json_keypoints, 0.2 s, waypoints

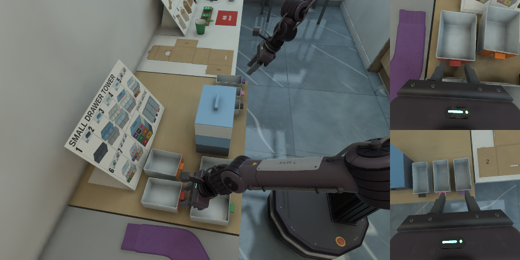R 509 -300 148, 50 0 -87, 0 -100 0, 48. L 695 291 48, 57 0 -82, -1 -100 0, 47. Base. Camera 584 577 812, 13 -59 -79, -98 -17 -4
{"right": {"points": [449.0, -299.3, 251.9, 508.8, -265.8, 147.8, 508.8, -333.4, 148.0]}, "left": {"points": [626.2, 291.8, 145.8, 694.9, 257.6, 47.6, 695.5, 325.0, 47.6]}, "base": [0.0, 0.0, 0.000]}

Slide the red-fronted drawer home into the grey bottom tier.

{"right": {"points": [448.7, -299.4, 252.0, 508.5, -265.9, 147.9, 508.5, -333.4, 148.1]}, "left": {"points": [627.1, 291.2, 139.7, 696.0, 277.6, 41.5, 696.2, 305.0, 41.7]}, "base": [0.0, -0.1, 0.000]}
